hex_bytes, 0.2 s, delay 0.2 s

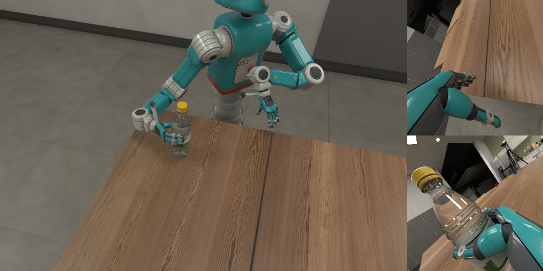R -56 712 693, 100 -8 1, 0 -9 -100, 58, tips 9 -3 82, 13 66 83, 2 62 83, -9 62 80, -19 67 68. L 236 776 816, 0 100 0, -50 0 86, 63, tips 10 8 81, 14 -69 82, 3 -70 83, -8 -70 80, -19 -69 68. Camera 832, 1 73 69, 100 -2 0

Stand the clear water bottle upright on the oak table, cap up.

7B68047F57FE8307FF55C800800800800800800800800800800800800800800800800800800800800800000800800800800800800800800800800800800800800800
